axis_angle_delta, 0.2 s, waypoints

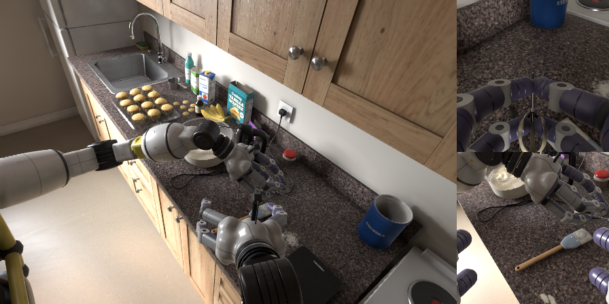R 676 -135 233, 43 70 -57, 82 -57 -8, 159, tips 29 -93 235, 29 92 235, -29 92 235, -29 -93 235. L 958 -29 79, 52 -66 -54, -78 -62 0, 0, tips 29 12 233, 29 -10 233, -29 -14 234, -29 14 234. Camera 348 -463 874, 48 58 -66, 80 -59 6

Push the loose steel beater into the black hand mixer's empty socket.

right position: 0.0 0.0 0.0; thumb: 0.0 0.0 0.0; index: 0.0 0.0 0.0; middle: 0.0 0.0 0.0; ring: 0.0 -0.1 0.0
left position: -0.8 1.1 9.2; rotation: 0.40 -0.31 0.86 0.2; gripper: 0.0; thumb: 0.0 -0.1 -0.1; index: 0.0 0.1 -0.1; middle: 0.0 0.5 -0.2; ring: 0.0 -0.5 -0.2
